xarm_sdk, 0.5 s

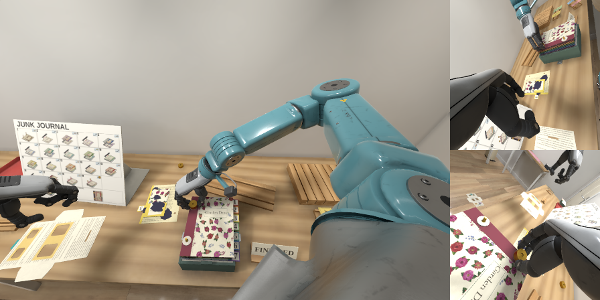R 399 -171 116, 0 -1 -100, 62 78 -1, 17, tips 13 31 123, 24 64 125, 6 63 124. L 548 101 202, 0 0 -100, -1 100 0, 20, tips 17 -22 106, 17 -71 108, 6 -43 74. Base. Head -43 40. Camera 137 -59 556, 56 -52 -65, -68 -73 0
right.set_servo_cartesian([398.8, -170.7, 115.8, -179.6, 0.0, 141.5])
right.set_gripper_position(153)
right.move_thumb(12.8, 31.1, 123.5)
right.move_index(24.0, 63.8, 125.1)
right.move_middle(6.3, 63.1, 124.3)
left.set_servo_cartesian([548.5, 101.0, 201.6, 179.9, -0.1, -179.5])
left.set_gripper_position(178)
left.move_thumb(17.0, -22.2, 106.4)
left.move_index(16.9, -71.4, 107.8)
left.move_middle(6.2, -43.3, 74.0)
base.move(0.0, 0.0, 0.0)
head.move(-43.0, 40.1)

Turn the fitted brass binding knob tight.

right.set_servo_cartesian([398.9, -169.2, 116.8, -179.9, -0.1, 125.6])
right.set_gripper_position(24)
right.move_thumb(17.8, 41.1, 120.5)
right.move_index(23.4, 59.3, 123.7)
right.move_middle(6.5, 59.8, 123.2)
left.set_servo_cartesian([548.3, 101.6, 202.2, 180.0, -0.1, -179.5])
left.set_gripper_position(179)
left.move_thumb(16.9, -21.7, 106.6)
left.move_index(16.9, -71.4, 107.9)
left.move_middle(6.2, -43.5, 73.7)
head.move(-42.9, 40.1)
